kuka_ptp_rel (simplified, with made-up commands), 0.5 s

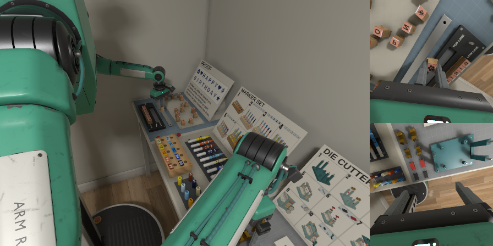R joints -4 60 -6 122 60 -98 31, 404 -424 267, 0 0 -100, 0 -100 0, 110. L joints -4 46 -16 100 43 -82 -44, 421 431 78, 0 0 -100, -89 -45 0, 19. Torso joints 880. Base. Camera 187 -626 740, 28 76 -59, 94 -34 1

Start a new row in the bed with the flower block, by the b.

L: PTP_REL {A1 -1.35, A2 2.65, A3 -6.36, A4 5.28, A5 -0.72, A6 2.30, A7 -12.86}
L: GRIP(0.0)
